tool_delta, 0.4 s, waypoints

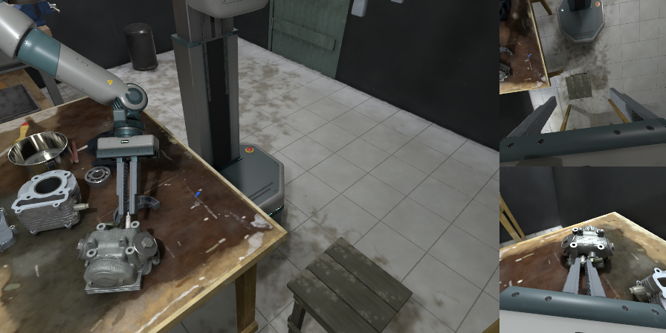R -270 558 479, 6 61 -79, -100 6 -3, 13. L 257 178 688, 0 100 0, 76 0 65, 128. Camera 633, 0 67 75, 100 -1 0

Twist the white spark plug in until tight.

R500500500500500401487 L500500500500500500500
